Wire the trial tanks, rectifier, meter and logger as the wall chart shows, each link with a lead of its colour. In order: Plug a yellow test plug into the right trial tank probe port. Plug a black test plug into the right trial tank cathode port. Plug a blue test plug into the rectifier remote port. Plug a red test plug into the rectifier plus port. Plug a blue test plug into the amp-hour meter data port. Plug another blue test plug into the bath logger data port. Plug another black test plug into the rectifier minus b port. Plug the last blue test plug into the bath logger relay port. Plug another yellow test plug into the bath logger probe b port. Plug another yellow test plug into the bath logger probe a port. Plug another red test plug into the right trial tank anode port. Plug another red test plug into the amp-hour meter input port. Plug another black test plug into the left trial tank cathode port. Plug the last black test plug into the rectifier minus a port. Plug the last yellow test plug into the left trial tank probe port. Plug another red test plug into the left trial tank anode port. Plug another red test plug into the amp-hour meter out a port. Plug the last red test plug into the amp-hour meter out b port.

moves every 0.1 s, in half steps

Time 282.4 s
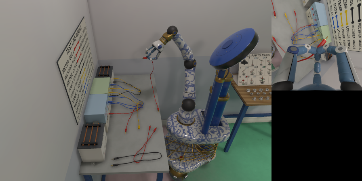C539 R519680564431568475439463570000t500493633i507503630m494506634e605705582

R491540538
R497512511
Rt500510493i491495493m513489488
Rt500509494i493496495m511491490
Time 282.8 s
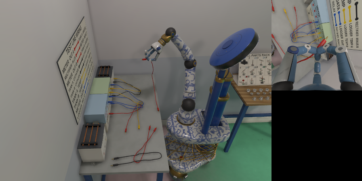C539 R518683567432569475438463569000t500493633i507503631m494506634e607707587

hold
hold
hold
R489530531499500503500e512524536
